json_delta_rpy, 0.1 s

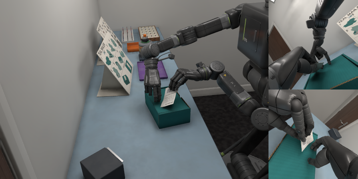R 539 107 995, 0 1 -100, 2 100 1, 32, tips 15 23 125, 24 69 126, 6 70 125, -10 40 66, -21 39 60. L 465 109 1045, 74 16 -66, -64 -14 -75, 0, tips 15 -39 125, 21 -49 125, 4 -50 126, -12 -46 121, -27 -49 109. Base. Camera 636 1141 1617, 1 -88 -48, -100 4 -8

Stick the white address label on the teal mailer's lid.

{"right": {"position": {"x": -0.3, "y": -0.2, "z": 3.2}, "grip": 0.32}, "left": {"position": {"x": -0.1, "y": -0.6, "z": 2.8}}}
